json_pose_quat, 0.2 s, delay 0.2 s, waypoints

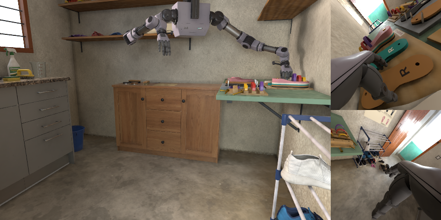R 412 -311 1102, 0 0 -100, 100 0 0, 96, tips 15 -12 123, 26 105 124, 5 106 125, -16 106 122, -40 102 103. L 390 653 890, 1 -1 -100, -89 46 -2, 79, tips 15 0 125, 25 -94 126, 5 -94 126, -11 -40 66, -27 -37 59. Base. Camera 1884 -654 1049, -95 22 -22, 22 97 0
{"right": {"position": [0.412, -0.311, 1.102], "rotation": [0.000, 0.707, 0.707, 0.000], "gripper": 0.096, "thumb": [0.015, -0.012, 0.123], "index": [0.026, 0.105, 0.124], "middle": [0.005, 0.106, 0.125], "ring": [-0.016, 0.106, 0.122], "little": [-0.040, 0.102, 0.103]}, "left": {"position": [0.390, 0.653, 0.890], "rotation": [0.004, -0.518, 0.855, -0.007], "gripper": 0.079, "thumb": [0.015, 0.000, 0.125], "index": [0.025, -0.094, 0.126], "middle": [0.005, -0.094, 0.126], "ring": [-0.011, -0.040, 0.066], "little": [-0.027, -0.037, 0.059]}, "base": [0.000, 0.000, 0.000]}

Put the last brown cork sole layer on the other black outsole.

{"right": {"position": [0.412, -0.310, 1.102]}, "left": {"position": [0.390, 0.653, 0.883], "rotation": [0.005, -0.522, 0.853, -0.005], "gripper": 0.076, "thumb": [0.015, -0.002, 0.124], "index": [0.025, -0.091, 0.126], "middle": [0.005, -0.091, 0.126], "ring": [-0.011, -0.041, 0.066], "little": [-0.027, -0.038, 0.059]}}
